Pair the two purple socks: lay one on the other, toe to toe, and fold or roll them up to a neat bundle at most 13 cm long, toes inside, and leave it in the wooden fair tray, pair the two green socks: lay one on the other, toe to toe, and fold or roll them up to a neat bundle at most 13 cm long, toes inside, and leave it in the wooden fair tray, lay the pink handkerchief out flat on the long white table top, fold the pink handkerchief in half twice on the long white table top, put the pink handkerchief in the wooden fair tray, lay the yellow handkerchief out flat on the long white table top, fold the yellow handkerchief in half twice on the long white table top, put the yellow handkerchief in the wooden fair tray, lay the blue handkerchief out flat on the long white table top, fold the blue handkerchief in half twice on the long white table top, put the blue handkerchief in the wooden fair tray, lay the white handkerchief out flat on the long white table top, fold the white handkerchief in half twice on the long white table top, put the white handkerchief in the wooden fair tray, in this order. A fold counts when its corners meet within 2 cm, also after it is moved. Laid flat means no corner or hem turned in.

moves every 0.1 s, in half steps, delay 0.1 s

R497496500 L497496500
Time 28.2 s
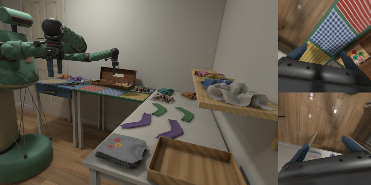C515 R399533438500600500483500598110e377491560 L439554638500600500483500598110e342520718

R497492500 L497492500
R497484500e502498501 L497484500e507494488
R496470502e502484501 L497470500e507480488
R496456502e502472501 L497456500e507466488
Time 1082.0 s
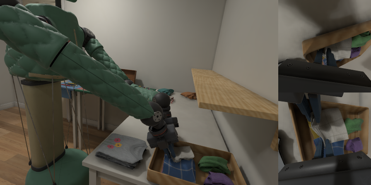C515 R542597384549586511586453481008e412479349 L544600403521586453571454447009e480563544

hold
R499496504500500500510 L499496502498500499509
R497496503
L497496503
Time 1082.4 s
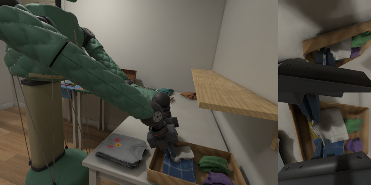C515 R542597384549586512586453480018e412479349 L544600403521586453571453447010e480563544

hold
R496494505 L497494503
R493492505 L495492503
R489488504498500499504 L492488504500500500504
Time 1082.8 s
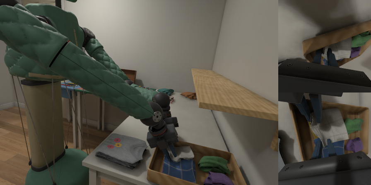C515 R542597384549586512586453480018e412479349 L544600403521586453571453447018e480563544

R486482504 L486482504
R485476503500500500505 L485478506
R486474499 L485474506
R487474500499502502504 L491470505500502503504
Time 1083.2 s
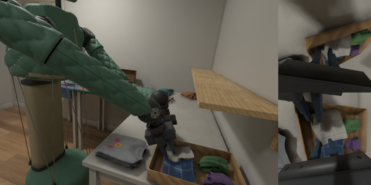C515 R539593384550586511586453480024e409477347 L541596403521586453571453447022e481563546

R490474497499506507500 L497466510503506505500
R491472495497510513504e523484513 L501460521508512506500e510486485
R492470494496512517500 L505450535509514508500e533466501
R493466497496512517504 L511442547508516509504
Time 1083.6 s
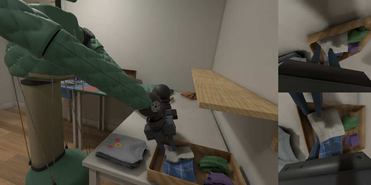C515 R538588382543590507588459476032e410472347 L541589407514589456569459440026e484560547

R492462494498512519500 L521430560509516508500
R491464492497512516500 L516432559509514508500
R492474494497508510500 L513452538506508505500
L503480515
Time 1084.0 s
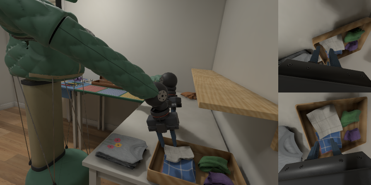C515 R536582380534594503590468470036e411467348 L545576417506591460565466432030e492553553

hold
R499496502500500500500
hold
hold
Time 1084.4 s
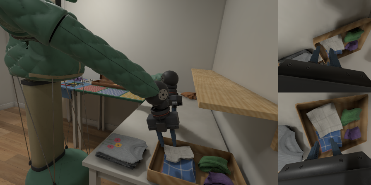C515 R536582380533594503590469469036e411467348 L545577417505592460565466432030e492553553

L501496506
R498494506 L501496506
L499496504
R499496504
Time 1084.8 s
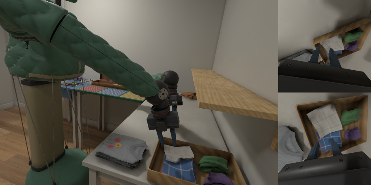C515 R536582381533594502590469469036e411466348 L545576418505592460565466432030e492553554

hold
hold
R478492502496500492511e485520490 L484488520497500497513
R456486500494500482522e449526471 L471480539495498496527
R442484499494500479500e437524467 L464476548494498495500
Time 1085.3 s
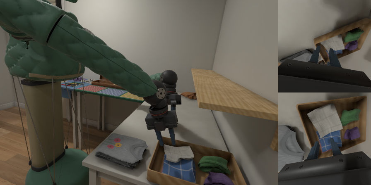C515 R534581380537593501589465470047e409467347 L543576420507591459565465432040e491554555

R443482500494498479513 L465474544492498494519
R445486502494498479500 L465480544494498495500
R450490501495500481500 L472482541493498497500
R469492503497500487500 L481488526
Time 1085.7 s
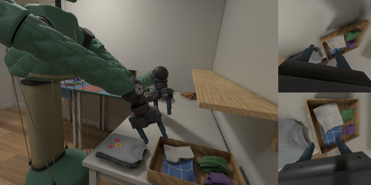C515 R521578380552585497582449473070e389471338 L535571430511588454564458436070e489560570

R489496504 L492496509
hold
L500498503
hold
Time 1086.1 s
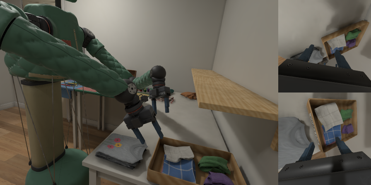C515 R520578380554584497581447473070e387471338 L535571431511588454564458436070e489560571

hold
R496494502 L496494502
R494496501
hold
